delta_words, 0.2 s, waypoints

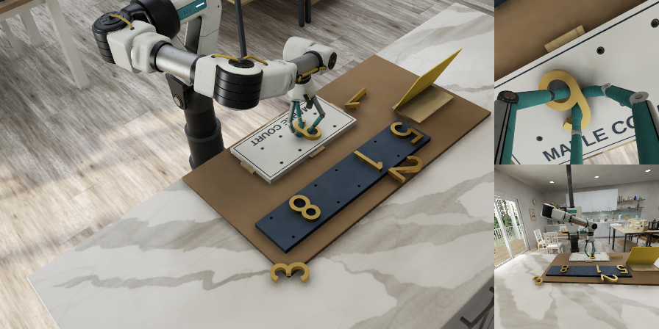R 66 1134 1239, 1 100 -1, -96 2 29, 19, tips 0 -17 198, 15 8 199, -11 6 199. Base. Camera 1177, -7 71 70, 100 10 0

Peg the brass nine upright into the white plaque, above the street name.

R left 1 down 1 open 4t500498500i502501500m498502500
